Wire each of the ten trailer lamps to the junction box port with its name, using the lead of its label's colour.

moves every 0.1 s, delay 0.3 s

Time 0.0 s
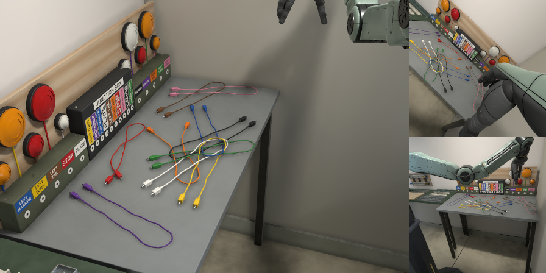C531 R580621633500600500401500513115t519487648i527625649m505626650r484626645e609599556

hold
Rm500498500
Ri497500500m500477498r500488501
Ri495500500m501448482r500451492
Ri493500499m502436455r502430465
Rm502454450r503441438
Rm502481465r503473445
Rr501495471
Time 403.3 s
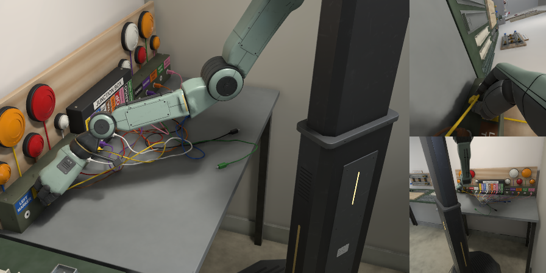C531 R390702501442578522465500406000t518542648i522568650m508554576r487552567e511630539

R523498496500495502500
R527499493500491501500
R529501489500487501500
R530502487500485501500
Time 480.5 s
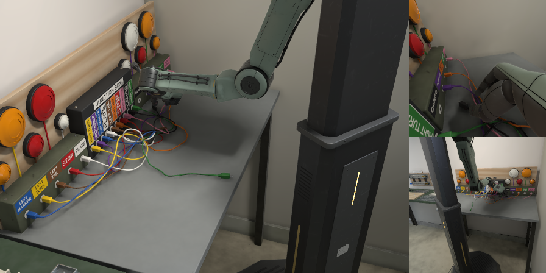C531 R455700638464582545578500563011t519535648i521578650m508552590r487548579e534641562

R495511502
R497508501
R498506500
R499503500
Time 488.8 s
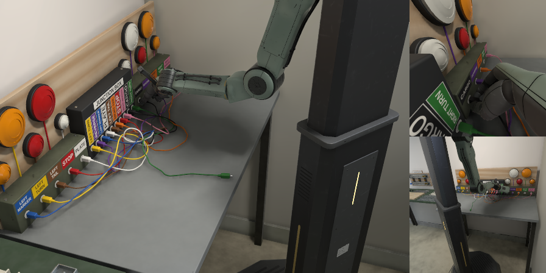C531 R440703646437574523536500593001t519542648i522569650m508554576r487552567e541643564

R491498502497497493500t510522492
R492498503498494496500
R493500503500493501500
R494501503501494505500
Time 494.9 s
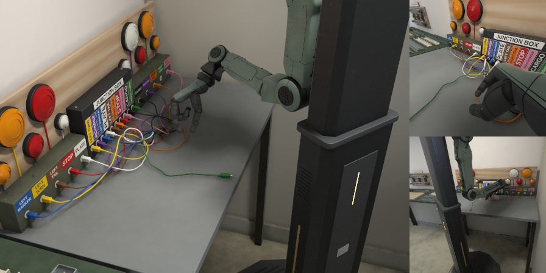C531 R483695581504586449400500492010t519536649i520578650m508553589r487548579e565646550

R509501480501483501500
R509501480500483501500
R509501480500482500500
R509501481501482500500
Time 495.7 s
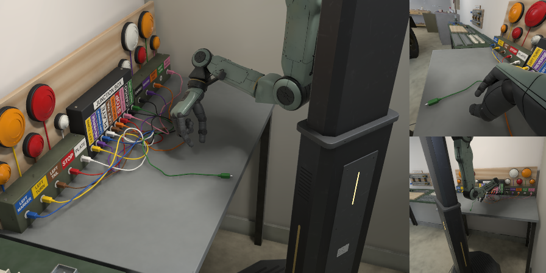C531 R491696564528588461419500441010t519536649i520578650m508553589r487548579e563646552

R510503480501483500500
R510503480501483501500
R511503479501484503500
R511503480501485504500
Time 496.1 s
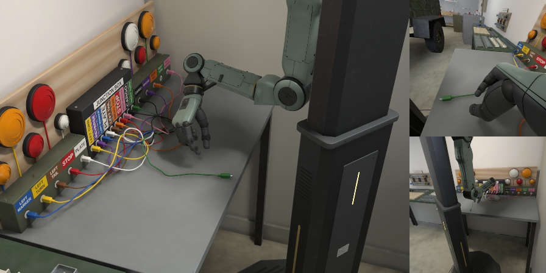C531 R496697555536589472438500421010t519536649i520578650m508553589r487548579e563646552

R510503482501487504500
R508502485501489503500
R506502489500492502500
R504501493500496501500
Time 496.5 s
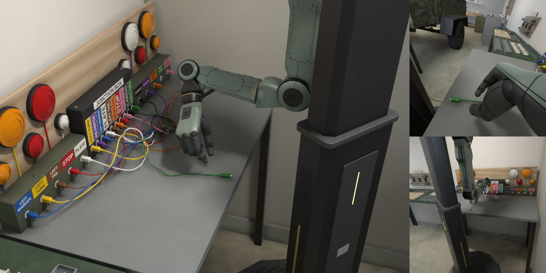C531 R500698546538591483459500409010t519536649i520578650m508553589r487548579e565646551

R502500497500498501500
hold
hold
R504503499499500499500
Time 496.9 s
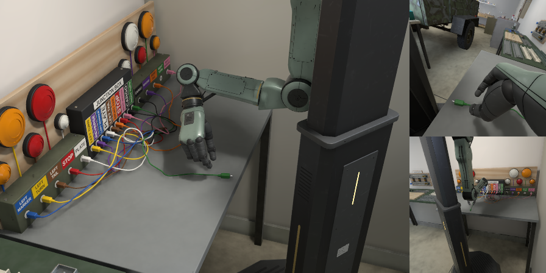C531 R503699542537592488469500405010t519536649i520578650m508553589r487548579e567646551

R509508498499499498500
R515513496499498497500
R519516495499498496500
R516516496499498497500
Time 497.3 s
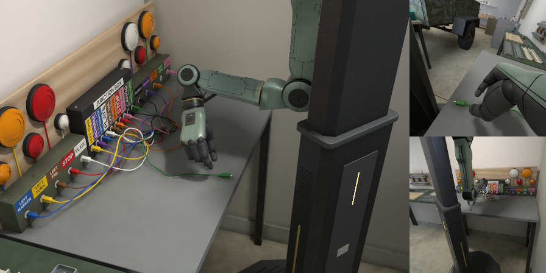C531 R504700542537592488470500405010t519536649i520578650m508553589r487548579e568646550

R510514497
R504510499
R502506500
R500503500
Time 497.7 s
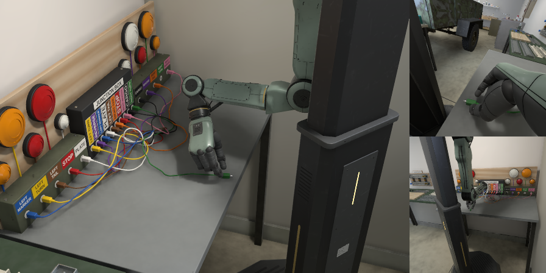C531 R511707540542590487473499404010t519536649i520578650m508553589r487548579e571645549

hold
hold
Rt500502500i500499500
Rt500505500i500496500
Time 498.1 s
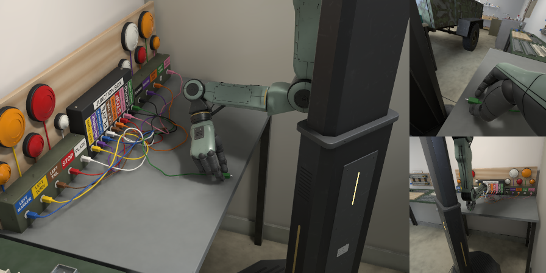C531 R512709539542590488473500404010t519536649i520578650m508553589r487548579e571645549

Rt500505500
Rt500505500i500495500
Rt500505500i501495500
Rt500505500i501495500
Rt500503499i500497499
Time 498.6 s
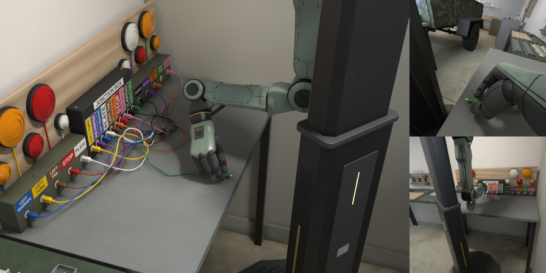C531 R511709539542590488473500404004t519540649i521574650m508553589r487548579e571645549

Rt501509497i501491497m500500498r500501498
Rt501515494i502485494m500500496r500500496
hold
Rt501509497i501492497m500500496r500500497
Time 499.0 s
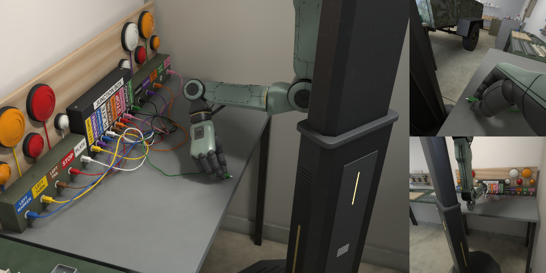C531 R511709539542590488473500404001t519542649i521572650m508553589r487548579e571645549

Rt501507498i501494498m500500496r500500497
Rm500500496r500500497
R500501500m500500496r500501497
R500500500m500500496r500501497
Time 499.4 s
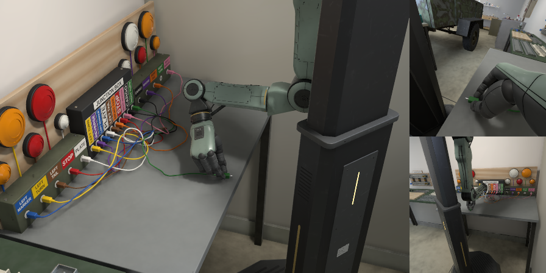C531 R511709539542590488473499404000t519543648i521571650m508553584r487548575e571645549

R499497500500501499500
R498493499m500500497r500501497
R496487499500502500500m500501497
R495484498500503500500r500501498
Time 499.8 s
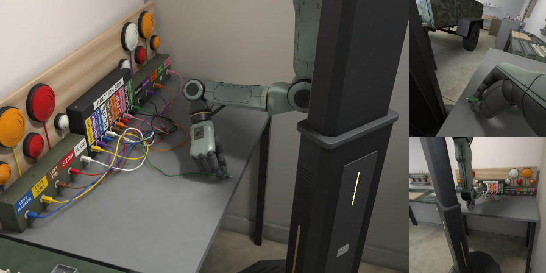C531 R511709539542590488472500404000t520543648i521571650m508553579r487549571e571645549

R496487498500503500500r500502499
R497491499500502500500
R499495500
hold
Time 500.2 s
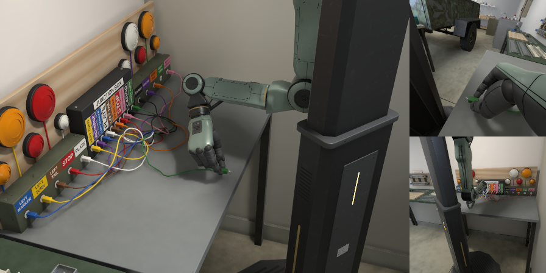C531 R510704539542590486469500405001t520543648i521571650m508554576r487551568e571645549

hold
R497496499500502500500
R493490498500505500500
R487483497500509500500i501492498
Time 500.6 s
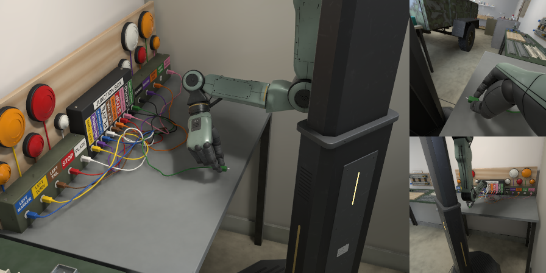C531 R509702539542590486468500405001t520543648i521571650m508554576r487552568e572645549

R481478497500512500500
R477477500500515500500
R476479505499517500500
R477482510499518500500t501508498
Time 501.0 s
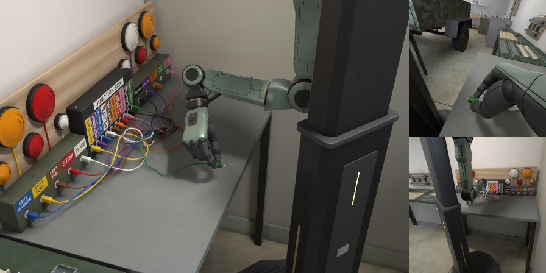C531 R505696538540590482458500409001t520543648i521571650m508554576r487552568e571645549

R478486514500519500500
R479488518500519500500t502510497i502490497
R481489522500518500500t502512496i502488496
R485491528501518500500t502514495i502487495
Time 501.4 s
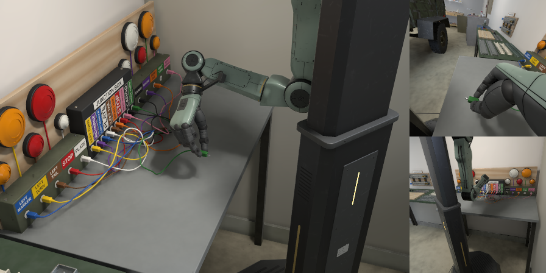C531 R494687540534590471436500423001t519543648i521571650m508554576r487552568e569646549

R488492533501518500500t502515495i502485495
R490493537500518500500t502517494i503483494
R491493540500518500500t502518494i503482494
R493494542501518500500
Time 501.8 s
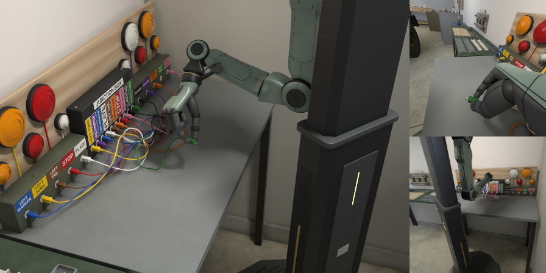C531 R487683551525590463417500444000t520543648i521571650m508554576r487552568e568646549

R494495543501518500500
R495496545501518500500
R498497547501518500500
R500499550501518499500
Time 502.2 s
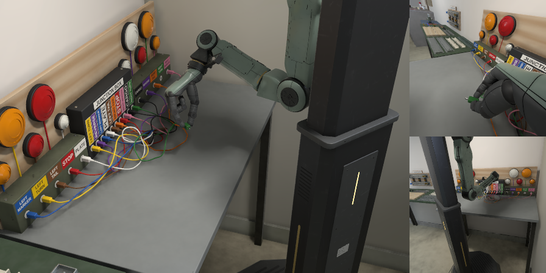C531 R483680569513589457405499469000t520543648i521570650m508554576r487552568e566646550

R501501551501518499500
R501501549501518500500
R501501546501518500500
R501501541501518499500
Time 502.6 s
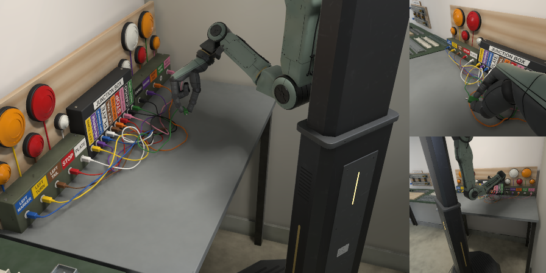C531 R482679590501589455400500497000t520543648i521570650m508554576r487552568e563646553

R501500535501518499500
R501500529501518499500
R500501524501518500500
R500501522502518500500
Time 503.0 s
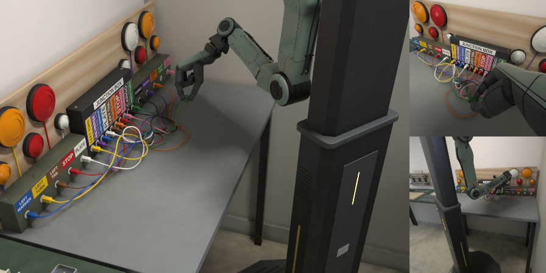C531 R483679609489589456403500524000t520543648i521570650m508554576r487552568e560646557

R500500522501518500500
R500500522501518500500
R500501522501518499500
R499501522501519499500
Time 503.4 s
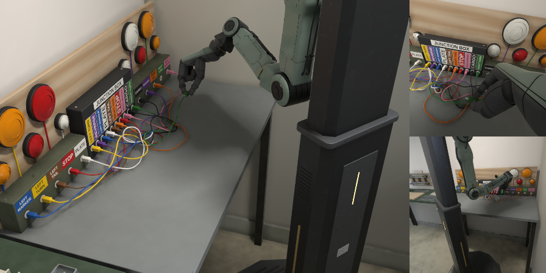C531 R483679621478589461413500550000t520543648i521570650m508554576r487552568e561646556

R499500521501519500500
R500500518500518500500
R500501514500518500500
R499501511501518500500
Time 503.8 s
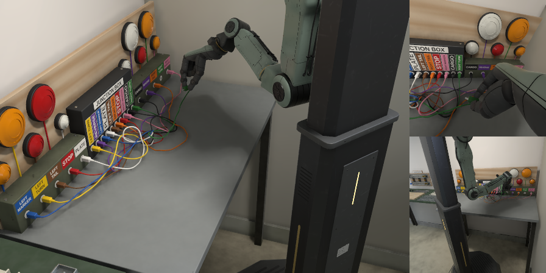C531 R483679631469590469431501572000t520543648i521570650m508554576r487552568e562646554

R498500508501518500500
R498501506501519500500
R499501505501519500500
R499501505500518500500
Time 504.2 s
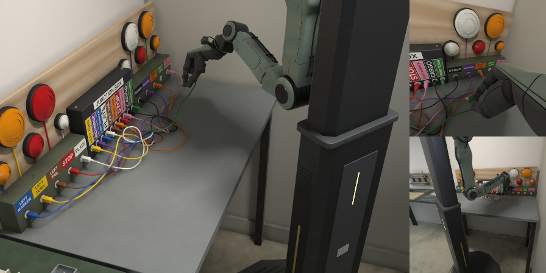C531 R482679638461590478453501588000t520543648i521570650m508554576r487552568e563646552

R498501506500518499500
R498501506500518499500
R498500506501518500500
R498501505501519500500
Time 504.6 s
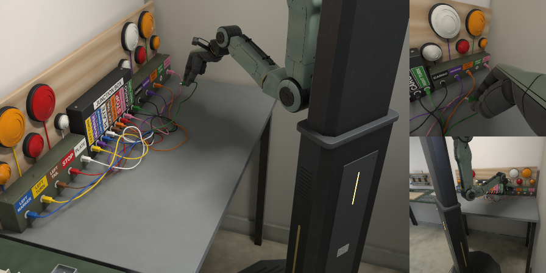C531 R482680640457590490479501598000t520543648i521570650m508554576r487552568e566646548

R498501505500519500500
R498501506500518500500
R497501506500518500500
R497501507500518500500
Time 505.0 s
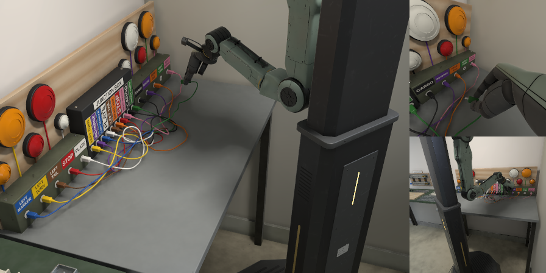C531 R481680644456590503508500600000t520543648i521570650m508554576r487552568e566646549

R498502508500518499500
R498502508500518499500
R497502508500519500500
R497503509499519500500
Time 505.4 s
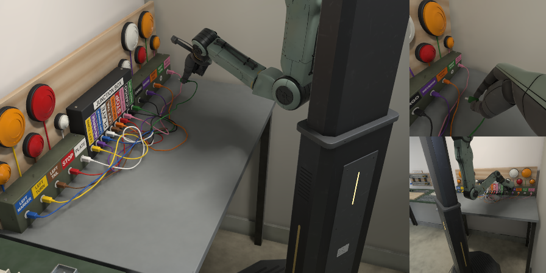C531 R480681647459590515535500594000t520543648i521570650m508554576r487552568e562646553

R497503509499518500500
R497503509500518499500
R498503509500518499500
R497502510500518500500
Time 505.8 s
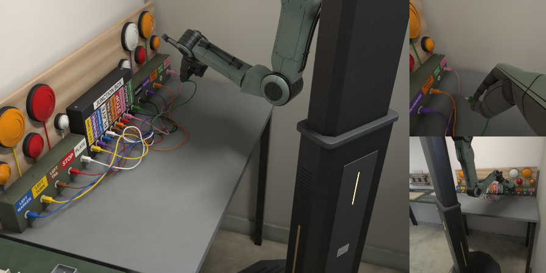C531 R480682651464590526560501580000t520543648i521570650m508554576r487552568e555645559

R497503511500517500500
R498504514500517499500
R498505518499516499500
R499507523499514500500
